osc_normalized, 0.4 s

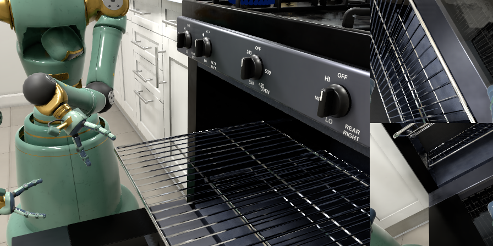R 354 -97 176, 2 100 -7, 90 -4 -44, 83, tips 0 -50 96, 0 49 97. L 492 34 349, 52 53 -67, -47 -47 -74, 83, tips 0 50 96, 0 -49 97. Camera 1158 -67 691, -84 37 -40, 40 92 1

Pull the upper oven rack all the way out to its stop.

done
